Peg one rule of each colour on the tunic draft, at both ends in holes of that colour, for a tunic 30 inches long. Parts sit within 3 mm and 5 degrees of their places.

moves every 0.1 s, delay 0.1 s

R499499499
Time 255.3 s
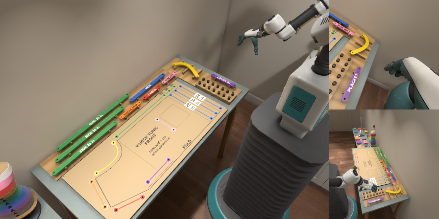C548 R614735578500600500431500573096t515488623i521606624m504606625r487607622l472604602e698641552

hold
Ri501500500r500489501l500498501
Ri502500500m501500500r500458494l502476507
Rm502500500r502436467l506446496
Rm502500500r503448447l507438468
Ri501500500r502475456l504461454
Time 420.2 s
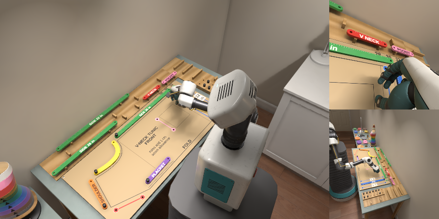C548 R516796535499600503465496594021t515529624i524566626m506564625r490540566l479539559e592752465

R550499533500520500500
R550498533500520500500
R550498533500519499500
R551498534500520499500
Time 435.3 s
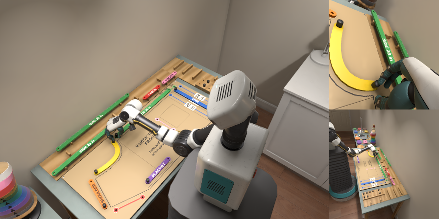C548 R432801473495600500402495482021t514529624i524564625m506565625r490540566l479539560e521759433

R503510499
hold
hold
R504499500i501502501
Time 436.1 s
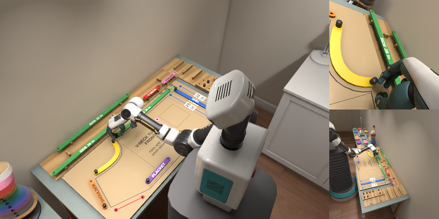C548 R436797476496600499401496484021t514529624i524566626m506565626r490540566l479539560e522760434

R546495534501512500500
R547498536500513500500
R547499536500513500500
R546498536500513500500
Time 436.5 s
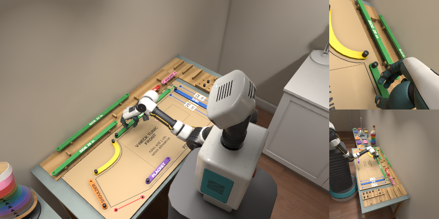C548 R454795489496600500400496501021t514529624i524565625m506565626r490540566l479539560e537765441

R546499536500513499500
R546498537500513500500
R547498536500513500500
R547498536500512500500
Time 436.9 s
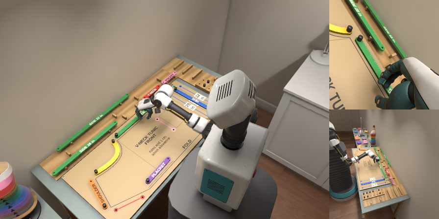C548 R472796505496600501402496519021t514529624i524565625m506565626r490540566l479539560e556765452

R547499536500512499500
R547498537500513500500
R546498536500513500500
R546498536501513500500
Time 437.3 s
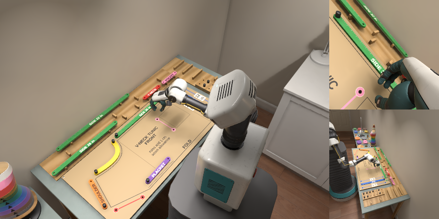C548 R491795520496600501407496535021t514529624i524565625m506565626r490540566l479539560e577758463

R546499536501513500500
R546499536500513500500
R546499537500513500500
R546498537500513500500
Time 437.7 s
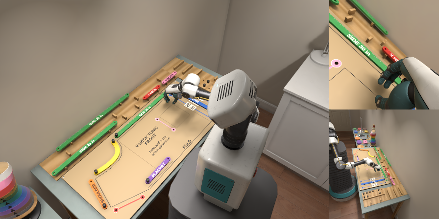C548 R509795535496600502414496551021t514529624i524565625m506565626r490540566l479539560e594744473

R546498536500512499500
R546498536500512499500
R546499536501513500500
R546499536501513500500
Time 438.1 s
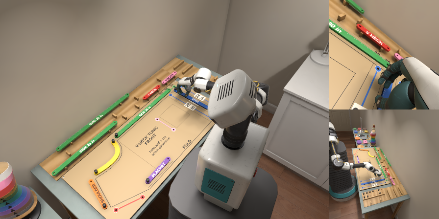C548 R527795550497600502424496565021t514529624i524565625m506565626r490540566l479539560e604727479

R547498536500513500500
R547498537500513499500
R546498536500513499500
R543498533500512499500
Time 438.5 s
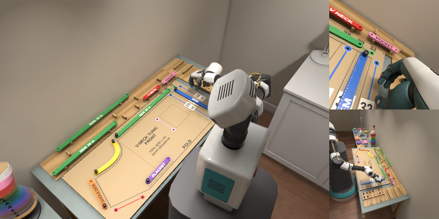C548 R546796565497600503437496578021t514529624i524565625m506565626r490540566l479539560e606718483

R539498530501511500500
R529501522501508500500
R519504513500505500500
R508503504
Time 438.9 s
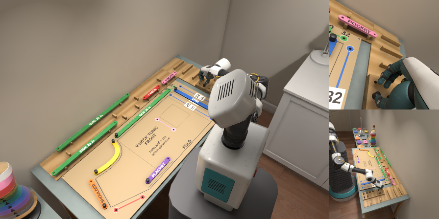C548 R560796577497600503448496586021t514529624i524565625m506565626r490540566l479539560e603721483

R502500500
R499498498501500499500
hold
hold
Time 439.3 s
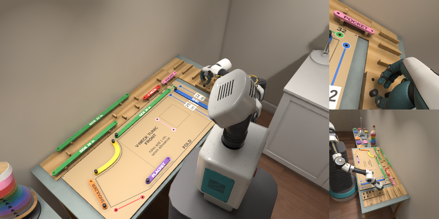C548 R561797578498600503449496586021t514529624i524565625m506565626r490540566l479539560e601723483

hold
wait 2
R499497496
hold
hold
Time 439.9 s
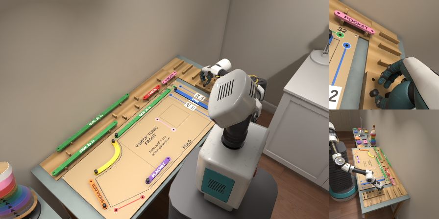C548 R561797578498600503449496586021t514529624i524565625m506565626r490540566l479539560e601723483

hold
R500505498
R499513499
R499517498
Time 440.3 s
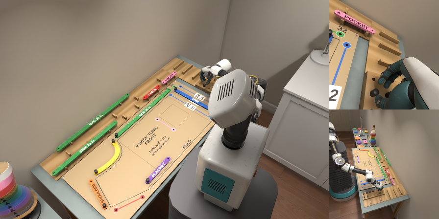C548 R561799578498600503449496586021t514529624i524565625m506565626r490540566l479539560e601724483

R498515498
R499508498
hold
hold
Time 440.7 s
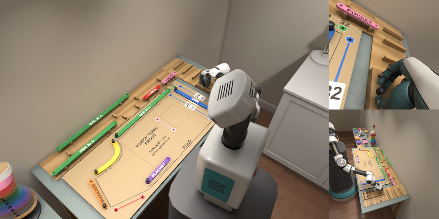C548 R561805578498600503449496586021t514529624i524565625m506565626r490540566l479539560e596731482

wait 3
R500497498
hold
R500497498
hold
hold
Rt501504500i500496500m500494499
hold
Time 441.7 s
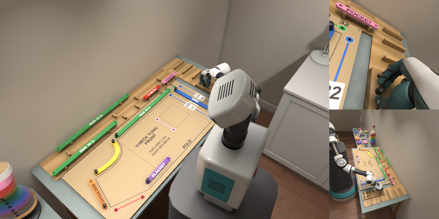C548 R561804578498600503449496586021t514529624i524565625m506565626r490540566l479539560e596730482

Rt500504500i500496500m500495500
Rt500504500i500496500m500496500
Ri500496500
Rt500500499i499500500m500499500
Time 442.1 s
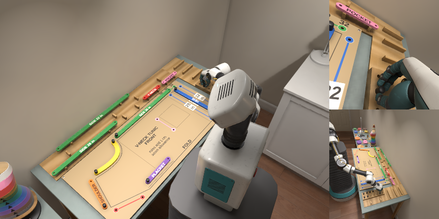C548 R561804578498600503449496586011t515533624i524560625m506559625r490540566l479539560e596730482

Rt501504498i499499499m500499499r500500499l500500499
Rt501509497i499497499m500497498r500500497l500500497
Rt501511497i499496498m500496498l501500497
Rr500500497
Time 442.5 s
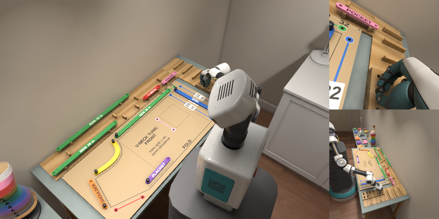C548 R561804578498600503449496586009t515535623i524560625m506558625r490540564l478539558e596730482

Rt500508498i499495498m500496498r500500497l501501498
Rl501501498
Rr500500497l500500498
Rr500501497l500500498
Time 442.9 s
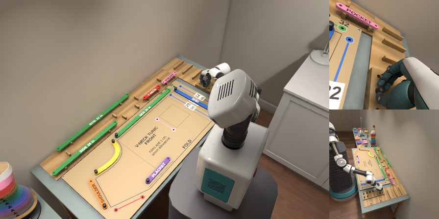C548 R561804578498600503449496586008t515535624i523560625m507558624r490540561l479540555e596730482

R500492498
R500481498r500501497l500501498
R499469497
R496464494
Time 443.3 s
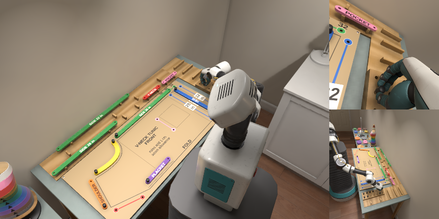C548 R561800578498600503449496586008t515535624i523560625m507558624r490541558l478540553e598728482

R484469487500495500500r500501499l500501498
R468481475499488500500
R457491466499483500500
R452496462500481500500r500501499
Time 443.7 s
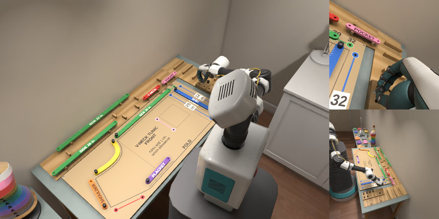C548 R553791572498600503441497580008t515535624i523560625m507558624r490542557l478542551e605713485

R452497462500481500500
R452498462500481500500
R453498461500480500500
R454498459500480501500
